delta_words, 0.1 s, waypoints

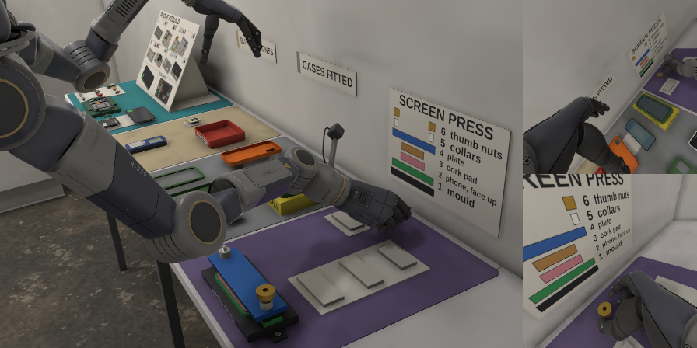R 210 581 967, 44 71 56, 79 0 -62, 27, tips 15 18 124, 15 76 125, 7 44 74, -10 40 66, -22 39 59. L -94 298 1211, 0 100 -1, -99 0 -14, 96, tips 15 12 123, 21 -106 124, 4 -106 125, -13 -107 122, -28 -104 102. Base. Camera 610, -4 44 90, 100 9 0

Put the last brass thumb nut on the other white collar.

R right 3 down 13 away 3 open 1t500499500i500500499m500500499r500500500l500500500 L right 0 B500500500
